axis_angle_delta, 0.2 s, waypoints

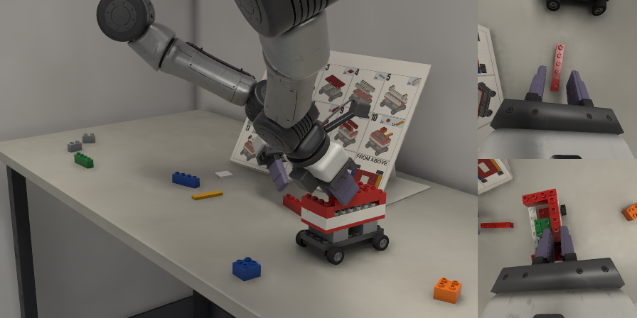R 331 -78 116, 46 47 -75, 72 -70 0, 14. L 222 127 56, 42 -53 -74, -78 -62 0, 38. Base. Camera 404 -1137 488, -21 93 -29, 97 22 0

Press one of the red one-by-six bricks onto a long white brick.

right position: 0.0 0.0 0.0; gripper: 0.0
base: 0.0 0.0 0.0
